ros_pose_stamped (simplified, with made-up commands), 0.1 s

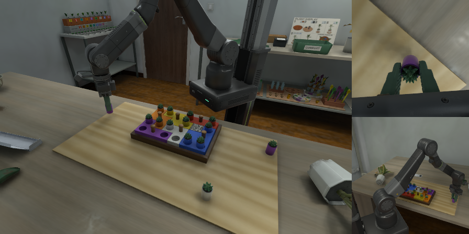R 645 -46 60, 0 0 -100, -14 -99 0, 28. Base. Camera 715 707 454, -40 -74 -54, -88 48 0
pose: {position: {x: 0.6452, y: -0.0460, z: 0.0599}, orientation: {x: -0.997, y: 0.071, z: 0.001, w: 0.002}}
gripper: {position: 0.0275}
base: {forward: 0.0000, left: 0.0000, turn_left: 0.000}

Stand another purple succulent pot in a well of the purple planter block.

pose: {position: {x: 0.6389, y: -0.0289, z: 0.0885}, orientation: {x: -0.997, y: 0.071, z: 0.001, w: 0.002}}
gripper: {position: 0.0249}
